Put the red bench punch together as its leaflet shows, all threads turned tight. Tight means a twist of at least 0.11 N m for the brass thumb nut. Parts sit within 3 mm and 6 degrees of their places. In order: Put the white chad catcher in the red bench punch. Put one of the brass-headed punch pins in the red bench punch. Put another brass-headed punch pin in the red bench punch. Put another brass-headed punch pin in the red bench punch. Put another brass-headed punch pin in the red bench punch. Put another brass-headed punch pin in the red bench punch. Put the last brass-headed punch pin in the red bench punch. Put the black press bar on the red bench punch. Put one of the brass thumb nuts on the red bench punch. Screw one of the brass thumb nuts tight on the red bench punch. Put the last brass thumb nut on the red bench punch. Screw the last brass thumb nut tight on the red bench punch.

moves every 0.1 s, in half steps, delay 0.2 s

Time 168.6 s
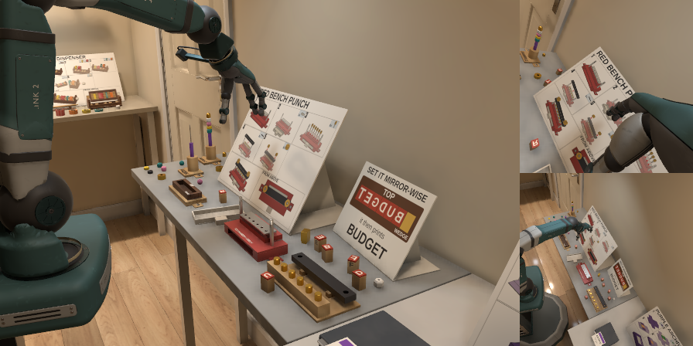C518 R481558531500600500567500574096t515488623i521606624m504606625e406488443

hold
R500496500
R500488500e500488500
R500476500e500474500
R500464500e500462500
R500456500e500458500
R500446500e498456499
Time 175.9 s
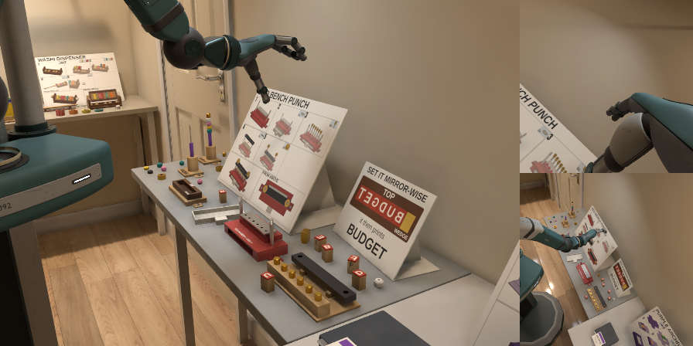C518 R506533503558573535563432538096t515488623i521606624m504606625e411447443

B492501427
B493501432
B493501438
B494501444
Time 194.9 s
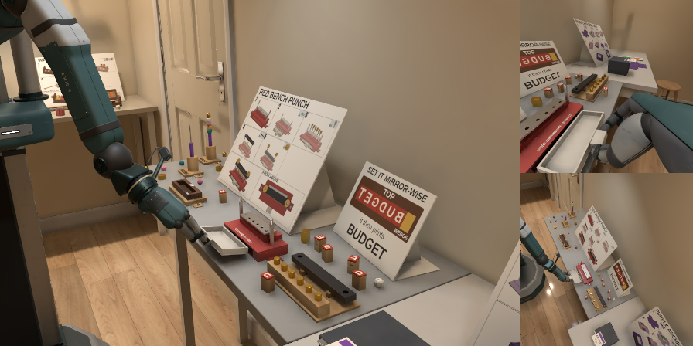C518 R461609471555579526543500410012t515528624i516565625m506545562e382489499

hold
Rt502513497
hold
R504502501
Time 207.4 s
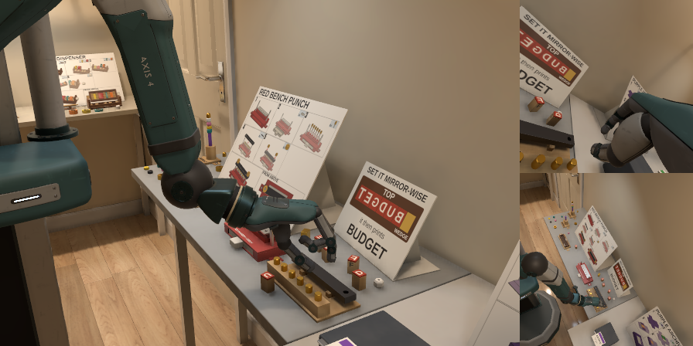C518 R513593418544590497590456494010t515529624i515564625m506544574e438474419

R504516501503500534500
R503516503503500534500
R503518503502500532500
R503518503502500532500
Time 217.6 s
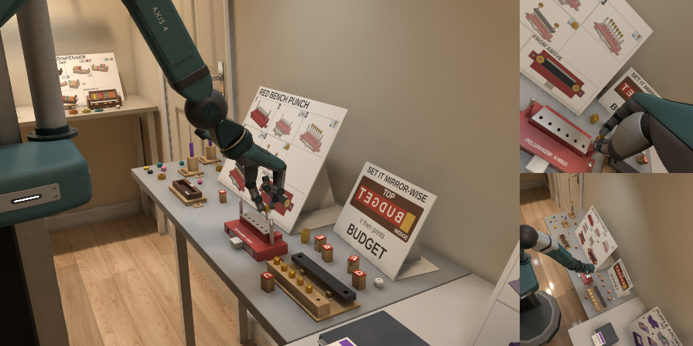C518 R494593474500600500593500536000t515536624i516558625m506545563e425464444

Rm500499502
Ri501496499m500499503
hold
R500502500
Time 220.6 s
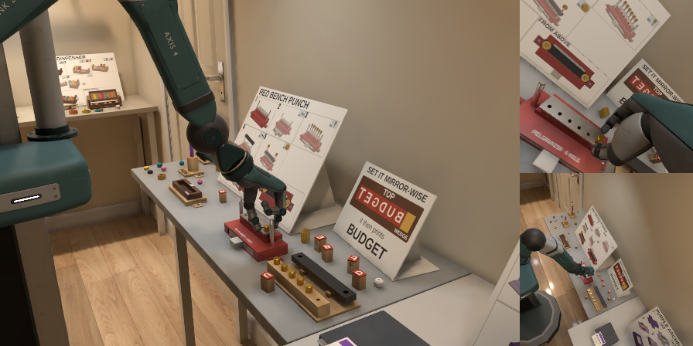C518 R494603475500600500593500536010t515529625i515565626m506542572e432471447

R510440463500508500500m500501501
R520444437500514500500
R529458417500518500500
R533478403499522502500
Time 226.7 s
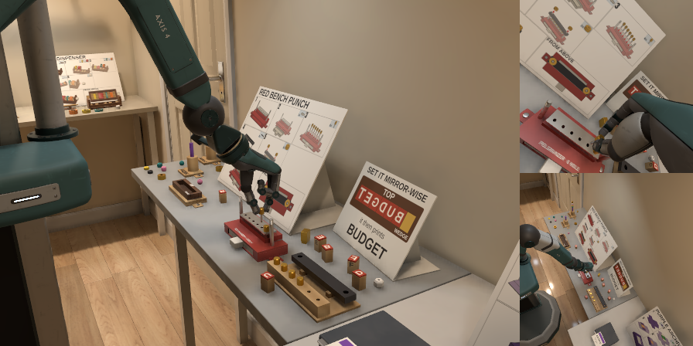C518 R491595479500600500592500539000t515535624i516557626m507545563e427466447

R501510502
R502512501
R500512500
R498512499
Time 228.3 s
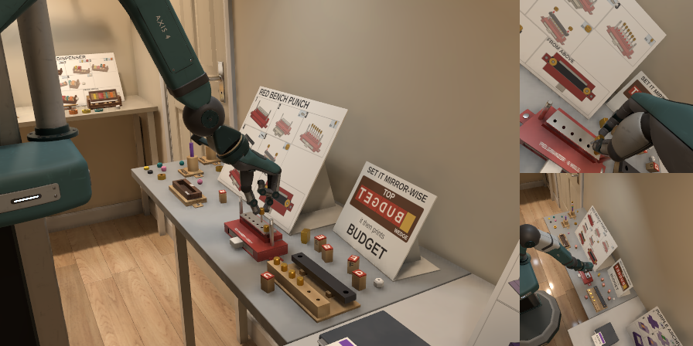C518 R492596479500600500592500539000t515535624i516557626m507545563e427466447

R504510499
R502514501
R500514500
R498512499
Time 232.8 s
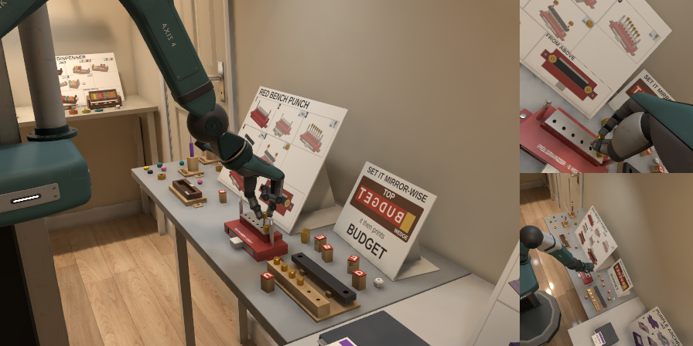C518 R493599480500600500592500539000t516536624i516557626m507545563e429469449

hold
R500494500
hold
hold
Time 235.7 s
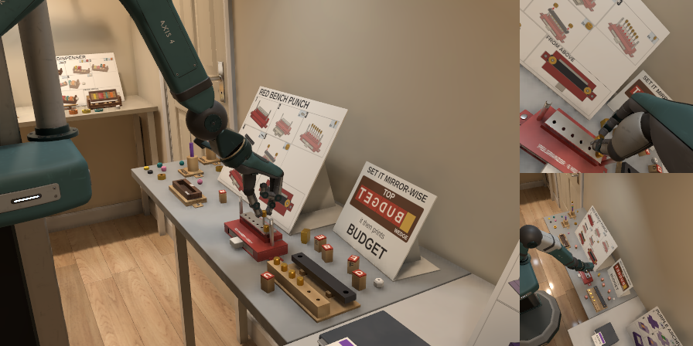C518 R493598480500600500592500539000t516535624i516557626m507545563e428468448

hold
hold
hold
hold
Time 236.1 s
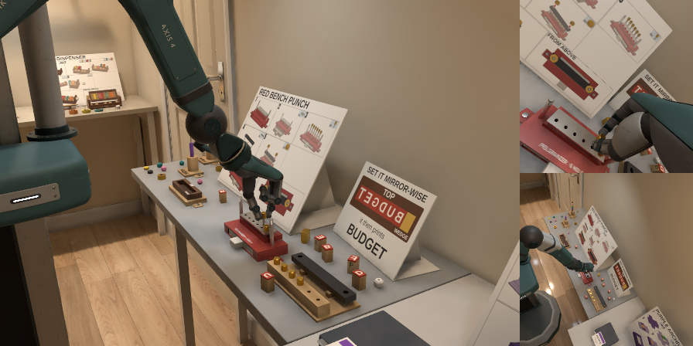C518 R493599480500600500592499539000t515536624i516557626m507545563e429469449

R501498498
R501490498
R500484500
R500480500
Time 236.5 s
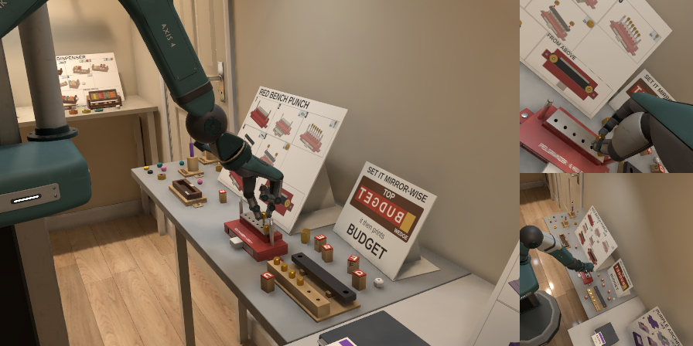C518 R493599480500600500592500539000t515536624i516557626m507545563e429469449

hold
hold
hold
R500504500
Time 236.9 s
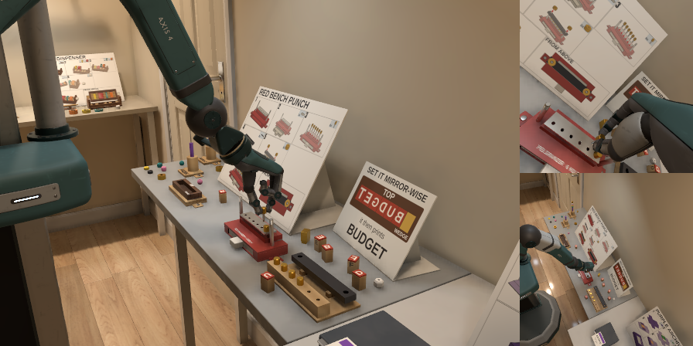C518 R493596480500600500592500539000t515536624i516557626m507545563e428467448

R501510498
R501514498499500502500
R501514498
R498512499500500500500
R500510500
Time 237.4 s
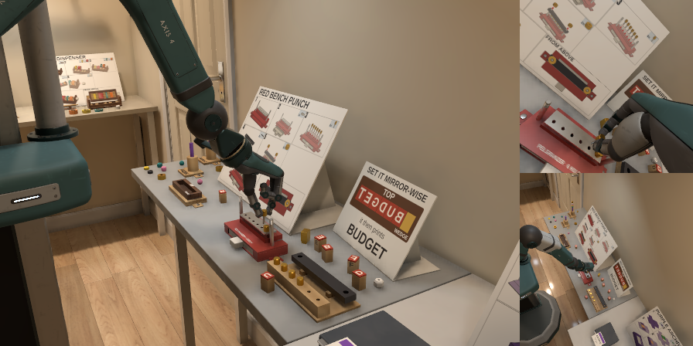C518 R493598480500600500592500539000t515536624i516557626m507545563e429468448

hold
hold
R498506499
hold
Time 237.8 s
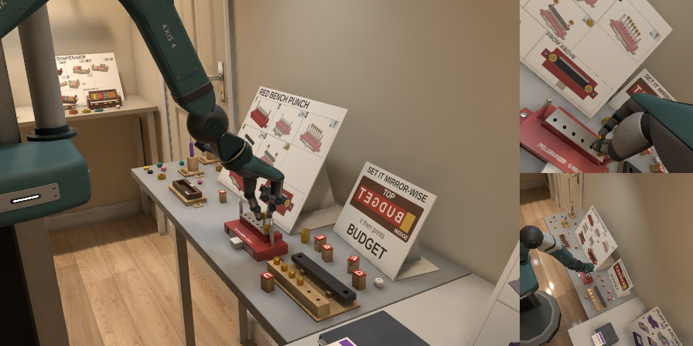C518 R493599480500600500592500539000t515536624i516557626m507545563e430469449

R498504499
R498498499t503511496
R498490499
R500484500
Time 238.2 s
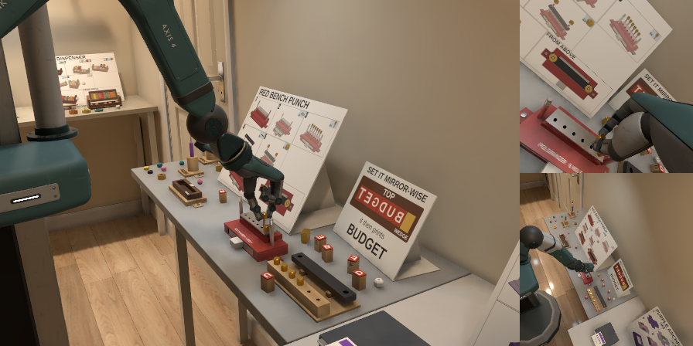C518 R493599480500600500592500539000t515536624i516557626m507545563e429469449

R500482500
R500488500
hold
hold
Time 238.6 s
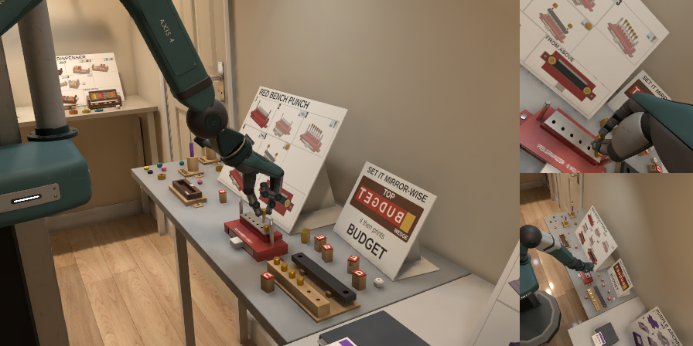C518 R493597480500600500592500539000t516535624i516557626m507545563e428467448

hold
R500506500
R501512498
R501514498
R500512500
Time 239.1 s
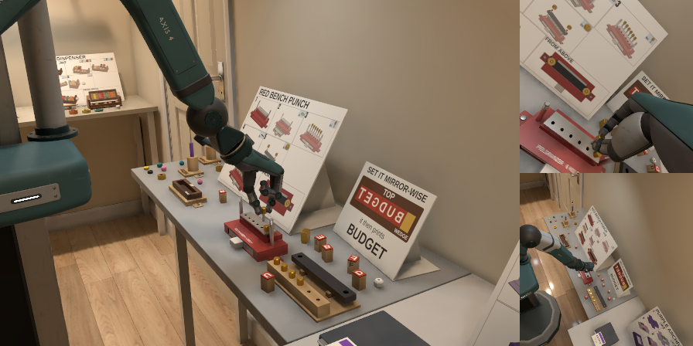C518 R493597480500600500592500539000t516535624i516557626m507545563e428467448

R500512500
R500512500
Rt500511497
hold
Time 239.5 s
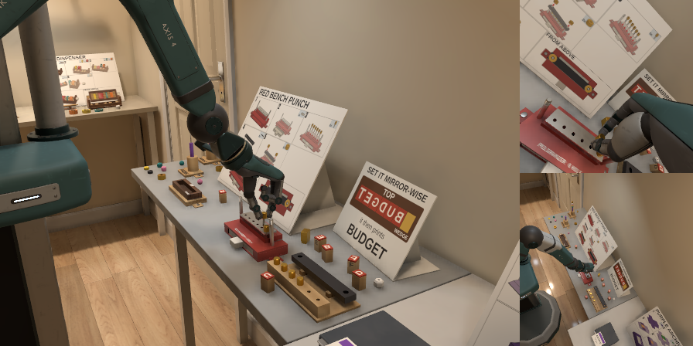C518 R493599480500600500592500539000t516536624i516557626m507545563e429469449

hold
R498498499
R498492499
R500486500
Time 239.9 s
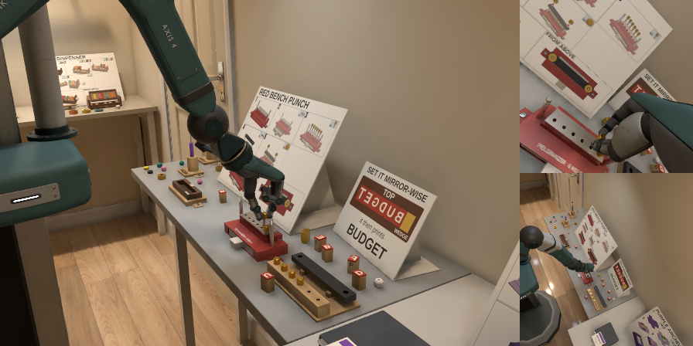C518 R493599480500600500592500539000t516536624i516557626m507545563e430469449

R500482500
R500486500
hold
hold
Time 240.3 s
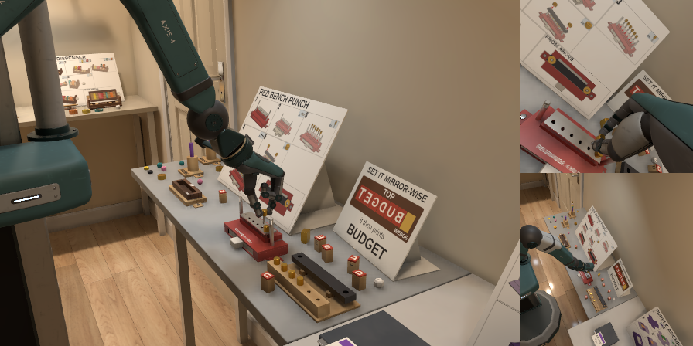C518 R493597480500600500592500539000t516535624i516557626m507545563e428468448

hold
R495504495
R492508492
R493512494
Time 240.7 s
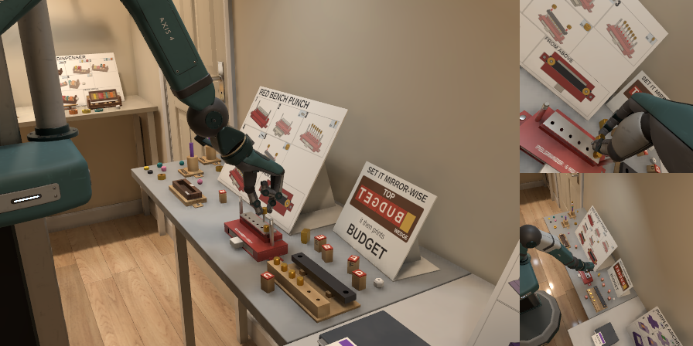C518 R493596480500600500592500539000t516535624i516557626m507545563e428467448

R497512497
R498514499
R498514499
hold
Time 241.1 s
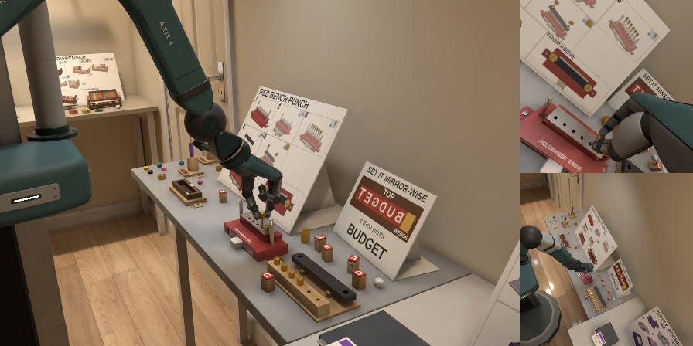C518 R492599479500600500592500539000t516535624i516557626m507545563e429468448

R500502500
hold
hold
R500506500
R500514500
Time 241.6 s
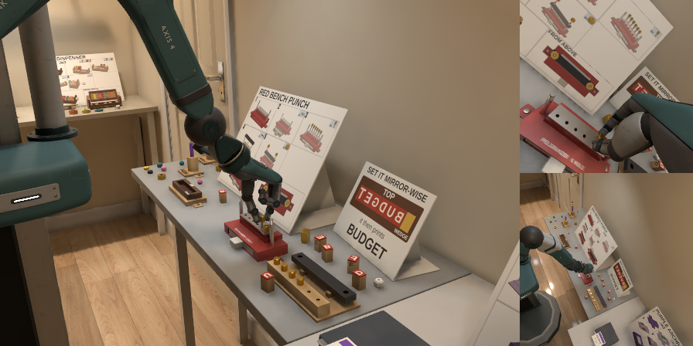C518 R492600479500600500592500539000t516535624i516557626m507545563e430469448

R500516500
R500514500t501509497i501491497
Rt500503499i500497499
Rt500499500i500501500
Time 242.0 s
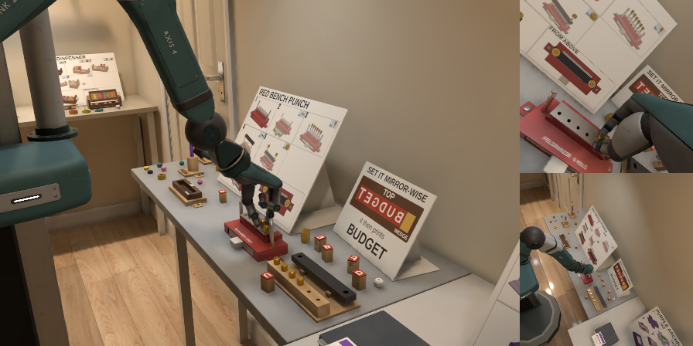C518 R492603479500600500592500539000t516535624i516557626m507545563e431471449

Rt500497500i500504500
Rt500495500i500505500
Rt500494500i499508500m500500502
Rt500496500i499508500m500499507
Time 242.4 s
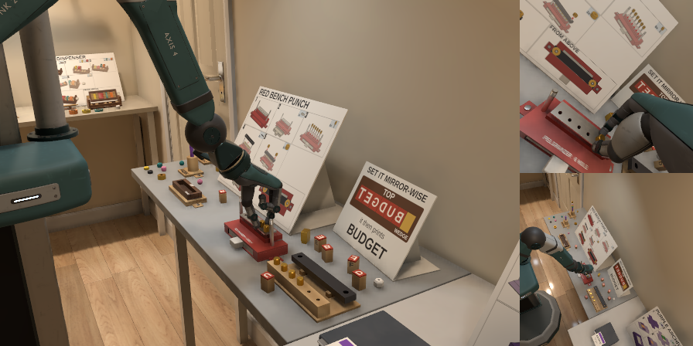C518 R492603479500600500592500539004t515533625i516559625m507545563e431471449

Rt500499500i499507500m500499505
R501498498i499502500
R501484498i500499500m500499504
R501468496500502500500i500498500
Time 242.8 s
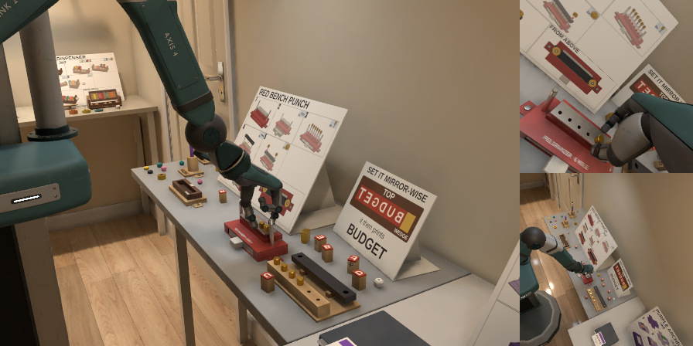C518 R492603479500600500592500539012t515528625i515567625m507544569e431471449

R504450485500504500500i500498500
R509442467500508500500m499500502
R517444440500514500500m499501502
R525456420500518500500
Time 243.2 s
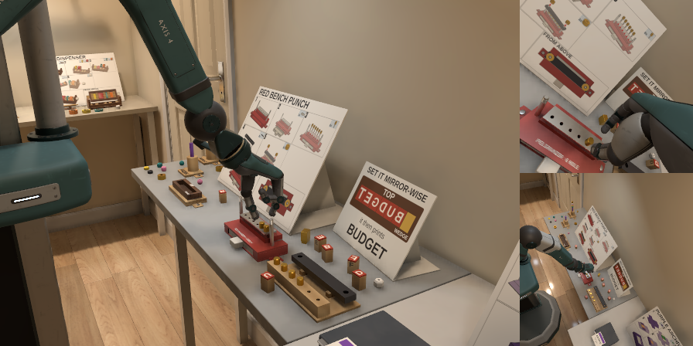C518 R493596477500600500593500538010t515529625i515566625m507543572e428467447

R528476406500520500500
R532492401500522500500
R533498397500522500500m500500501
R533502397500522500500
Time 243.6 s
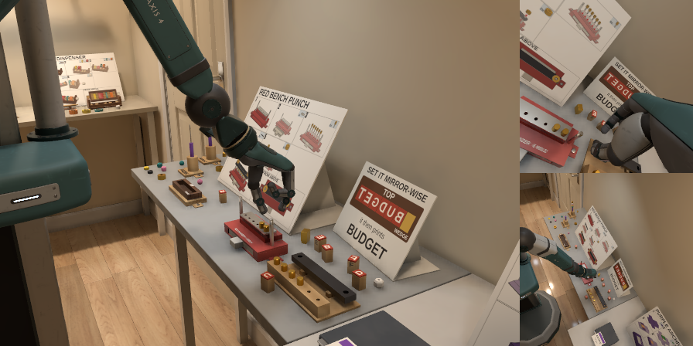C518 R497588461500600500597500525010t515529625i515565625m506543574e425462439

R530516398500522500500
R529532404500520500500
R524552422498516499500
R516566442498510499500
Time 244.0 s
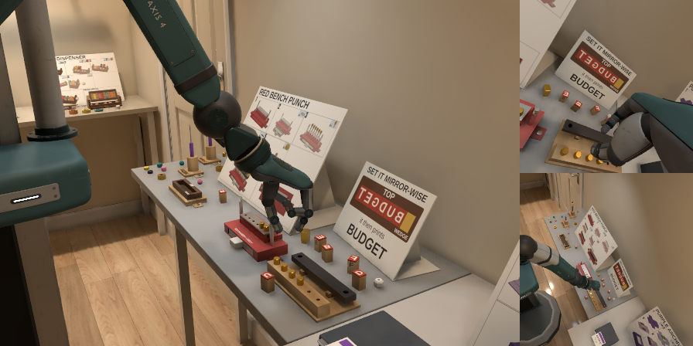C518 R504590441500600501600500509010t515529625i515565625m506543574e428463430

R510560465498506499500
R505542483
R500520492
hold
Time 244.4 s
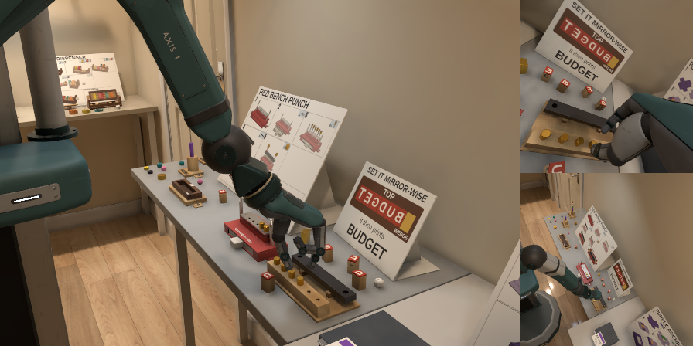C518 R507602431500600500600500503010t515529625i515565625m506543574e436471426

hold
R500500500
R500502500
R500508500
R502516501
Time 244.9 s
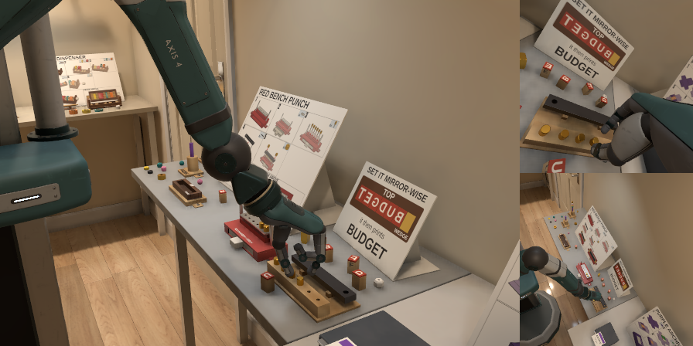C518 R507604431500600500600500503010t515529625i515565625m506543574e438473425

R502520501
R500518500
hold
hold
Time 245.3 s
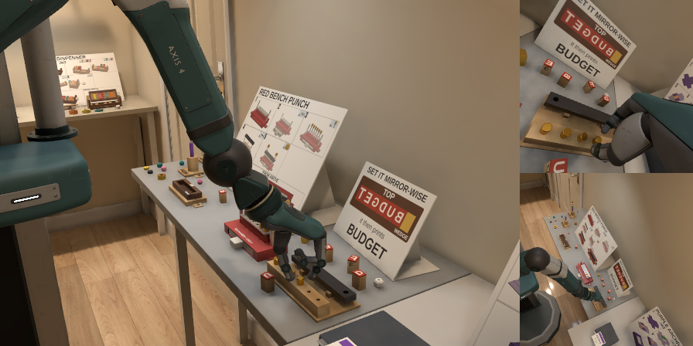C518 R507607431500600500600500503010t515529625i515565625m506543574e439475425

hold
Rt500505500i501495500
hold
Rt499505500i500495500
Rt500505500i500495500
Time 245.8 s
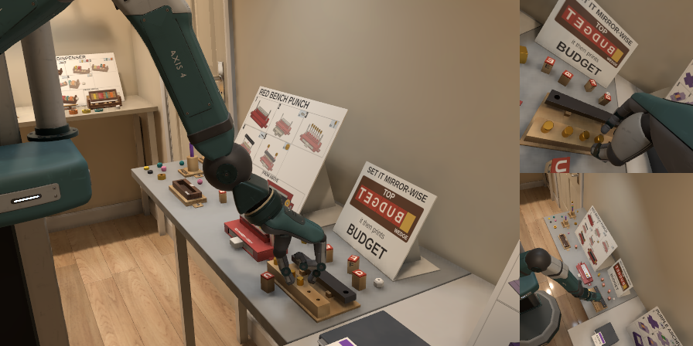C518 R507608431500600500600500503009t515530625i515565626m506543574e440476425

Rt500505500i500495500
Rt500501500i500494500
Rt500504499i500496499
R500502500t500508497i501493497m500500498
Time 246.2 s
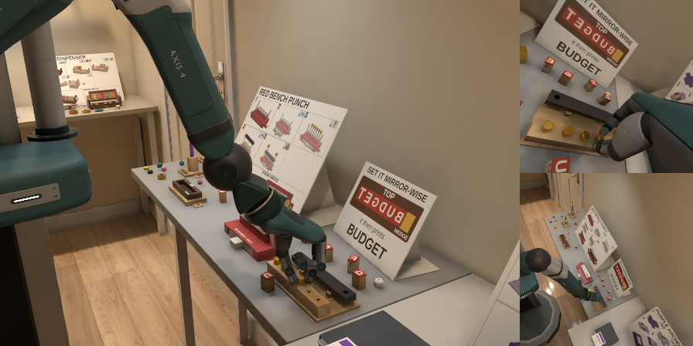C518 R507608431500600500600500503001t515535625i516559626m506543574e440476425

Rt501513496i502490496m500500497
Rt501512496
Rm500500497
Rt501511496m500500497
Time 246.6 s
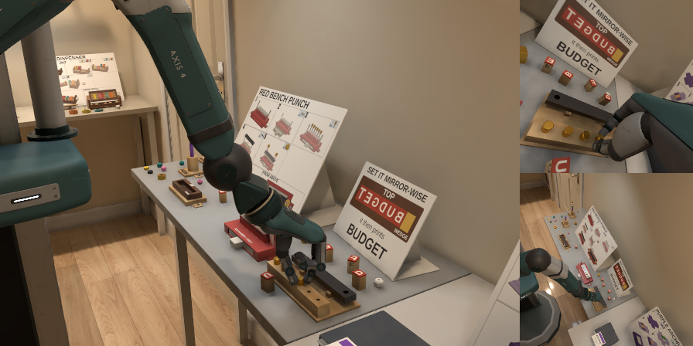C518 R507608431500600500600500503000t515535625i516557626m506543573e440476425

Rm500500497
hold
Rm500500497
R500492500
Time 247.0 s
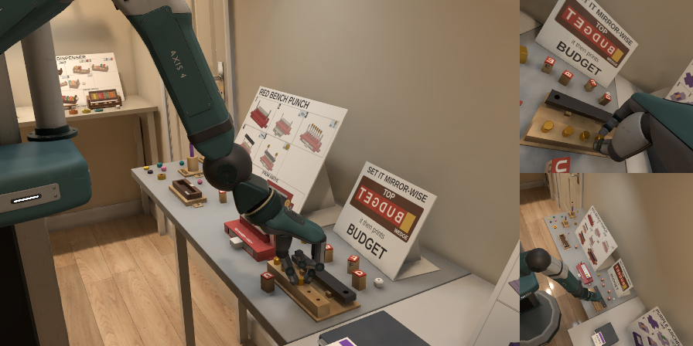C518 R507608431500600500600500503000t515536624i516557626m506544569e440476425

R500476500
R498458501i501490496m500500497
R497448503
R494438513500498500500
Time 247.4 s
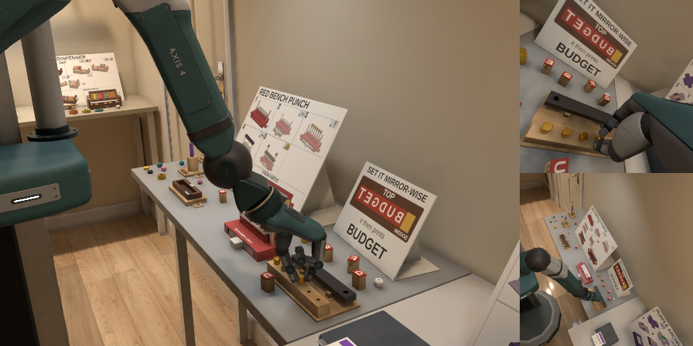C518 R508606431500600500600500503000t515536624i516558626m506544567e439475425

R490426528500494500500t502510497m500501498
R484426550500490500500
R475438574500484500500
R470460591499480502500
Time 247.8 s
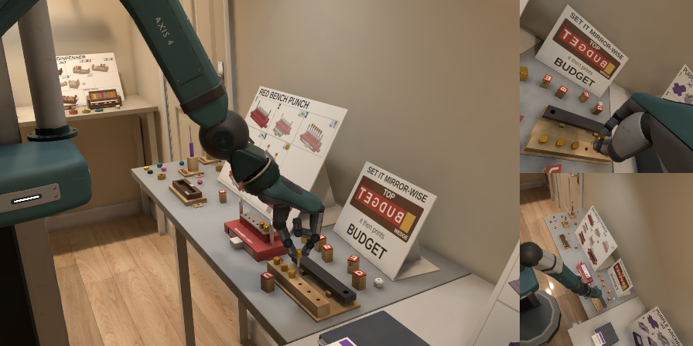C518 R506593433500600500600500504000t515536624i516558625m506544564e431466426

R466482600499478502500
R464496606500478500500
R463500608502476501500
R463504610502476501500
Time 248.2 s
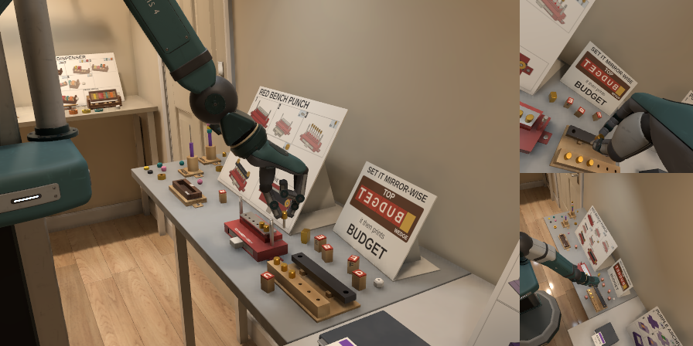C518 R501584450500600500598500518000t516536624i516557625m506545563e423459433

R463512608500476500500
R467526597500478500500
R474542580502484501500
R481548555502490501500
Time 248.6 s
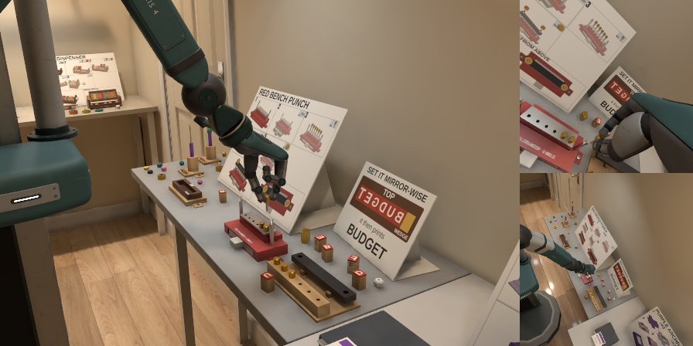C518 R493585471500600500594500534000t516536624i516557625m506545563e421460441

R489544530
R495530511500498500500t500510497
hold
hold
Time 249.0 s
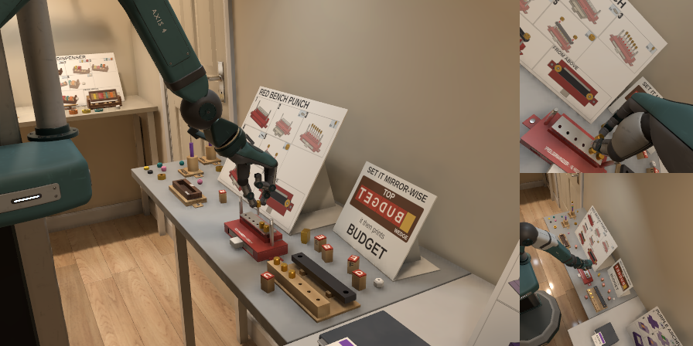C518 R490594482500600500591500542000t516536624i516557625m506545563e425465448

hold
R499500502
hold
hold
hold
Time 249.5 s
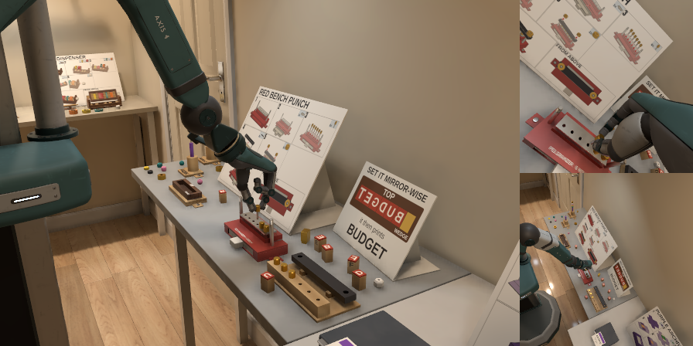C518 R489596483500600500591500542000t516536624i516557625m506545563e426466449

hold
R500504500
R499510498
R499512498
R498512499
R500512500
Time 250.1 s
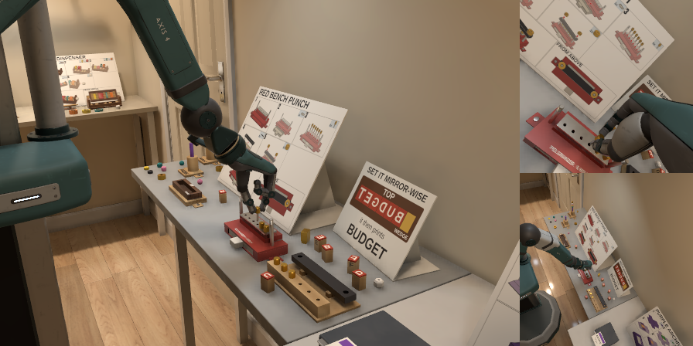C518 R489597483500600500591500542000t516536624i516557625m506545563e427467450

R500512500
hold
hold
hold
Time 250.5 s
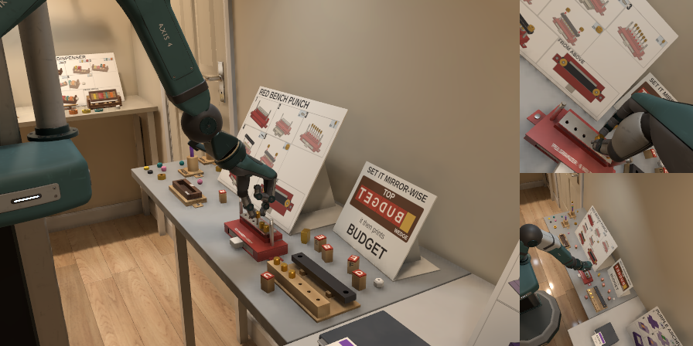C518 R489600483500600500591500542000t516536624i516557625m506545563e428469450

hold
hold
hold
R499498498
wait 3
R499508502
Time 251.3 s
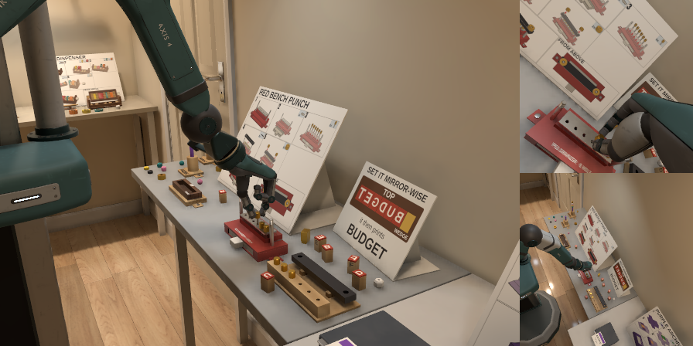C518 R489599483500600500591500542000t516536624i516557625m506545563e428468450

R500516500t499510497
R500518500
R500514500t499508498i501492498
R498508499t500503499i500497499
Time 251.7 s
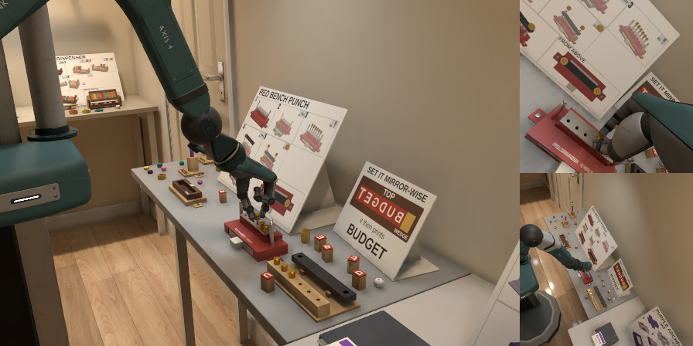C518 R489601483500600500591500542000t515536624i516557625m506545563e429470451

Rt501499500i500501500
Rt501497500i500503500
Rt501495500i500505500
Rt500494500i499506500m500500502
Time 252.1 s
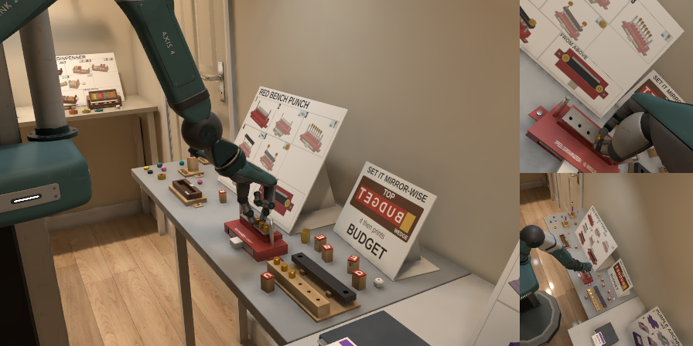C518 R489603483500600500591500542002t515535624i516558626m506545563e430471451

Rt500496500i499504500m500499507
Rm500499505
R500498500m500497505
R500486500m500499504
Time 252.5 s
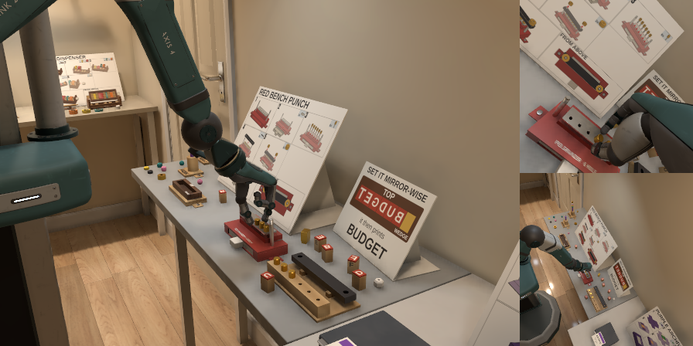C518 R489603483500600500591500542010t515529624i515564626m506544565e430471451

R501470498
R504452485500502500500m500500502
R509442467500506500500m500501502
R518444445500512500500
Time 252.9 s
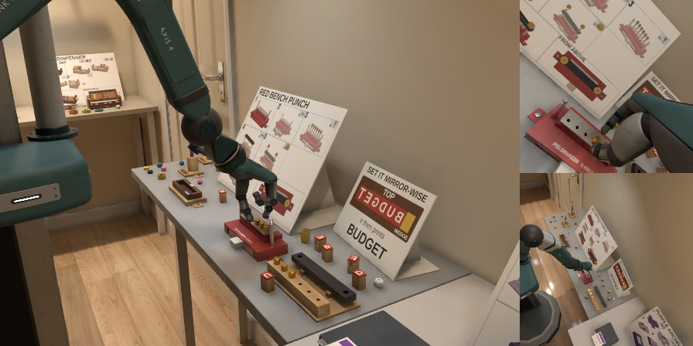C518 R489600483500600500591500542010t515529624i515565626m506542571e428469450

R523456423500518500500
R529474411500522500500m500501502
R531490403500522500500
R532500399500522500500
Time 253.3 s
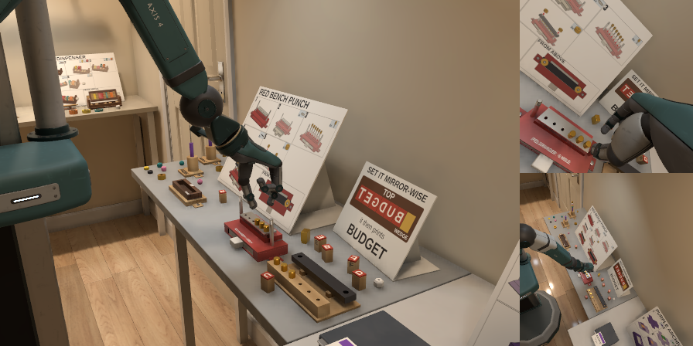C518 R492589473500600500594500535010t515529624i515565626m506543573e423462443

R532504399500522500500
R531516403500520500500
R529534411498518499500
R522554427498514499500
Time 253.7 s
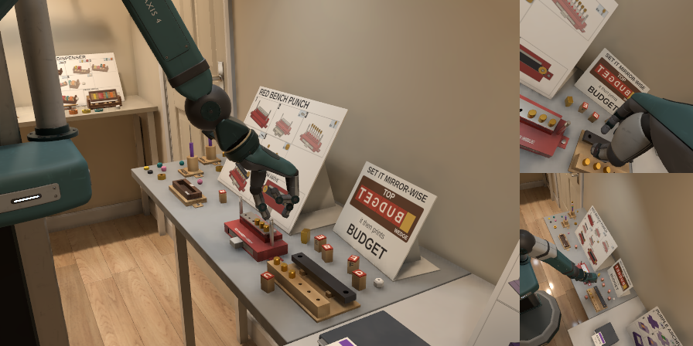C518 R499589453500600501598500519010t515529624i515565626m507544575e425461435

R516564444500512500500
R509556467
R505540483
R502520494
